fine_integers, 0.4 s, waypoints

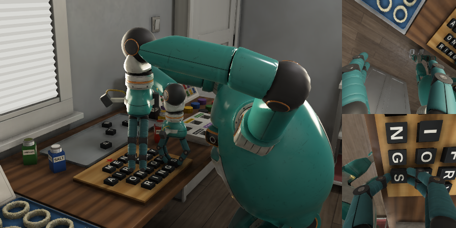R 288 8 41, 0 0 -100, 88 -48 -1, 31, tips 0 -24 146, 12 24 146, -12 24 147. L 372 402 258, 0 0 -100, 0 -100 0, 126, tips 0 75 145, 12 -74 147, -12 -74 147. Base. Camera 310 1167 606, -1 -95 -32, -100 0 2
28774,809,4140,-26981,-15998,33,3107,0,-2446,14554,1152,2377,14635,-1151,2365,14655,37176,40238,25763,31404,3,-1,12610,0,7514,14544,1152,-7407,14654,-1151,-7407,14654,0,0,0

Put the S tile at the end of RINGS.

28738,778,3406,-26981,-16002,33,1727,0,-2347,14504,1151,2333,14584,-1151,2317,14600,37176,40253,25758,31404,3,-3,12610,0,7514,14544,1152,-7407,14654,-1151,-7407,14654,18,14,1
